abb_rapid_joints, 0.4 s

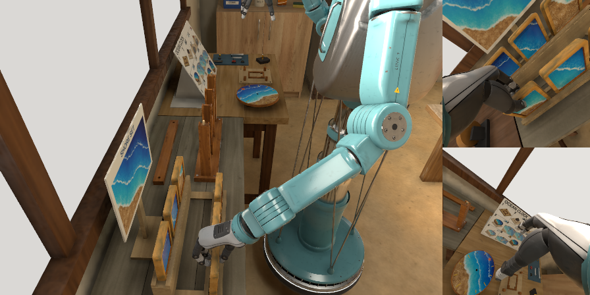R joints 14 19 -1 137 18 -111 15, 390 -261 393, 0 0 -100, 100 0 0, 96, tips 15 -12 123, 21 106 124, 4 106 125. L joints -10 31 35 62 62 -41 -47, 290 615 99, 5 1 -100, -97 -25 -5, 14, tips 16 -32 125, 21 -61 126, 4 -61 126. Torso joints 521. Base. Camera 146 1018 761, 23 -75 -62, -96 -29 0
T_ROB_R: MoveAbsJ [14.3,19.0,-0.6,137.1,18.3,-110.9,15.2], vmax, fine, tool0;
T_ROB_R: g_MoveTo 96.0;
T_ROB_R: Set_thumb [15.0,-11.9,123.1];
T_ROB_R: Set_index [21.2,105.6,124.3];
T_ROB_R: Set_middle [4.0,106.1,125.3];
T_ROB_L: MoveAbsJ [-10.2,30.5,34.8,62.2,62.1,-41.3,-46.8], vmax, fine, tool0;
T_ROB_L: g_MoveTo 14.1;
T_ROB_L: Set_thumb [15.6,-31.8,124.9];
T_ROB_L: Set_index [21.1,-60.7,125.8];
T_ROB_L: Set_middle [4.3,-61.0,125.6];
Set_torso [521.1];
Set_base [0.0,0.0,0.0];

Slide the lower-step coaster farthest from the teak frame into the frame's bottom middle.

T_ROB_R: MoveAbsJ [14.2,19.0,-0.5,137.2,18.4,-110.9,15.2], vmax, fine, tool0;
T_ROB_L: MoveAbsJ [-11.6,30.6,35.2,65.0,61.0,-42.3,-44.3], vmax, fine, tool0;
T_ROB_L: g_MoveTo 0.0;
T_ROB_L: Set_thumb [17.6,-52.3,117.8];
T_ROB_L: Set_index [20.2,-47.2,121.0];
T_ROB_L: Set_middle [4.3,-53.4,122.9];
Set_base [-0.2,-0.2,0.0];
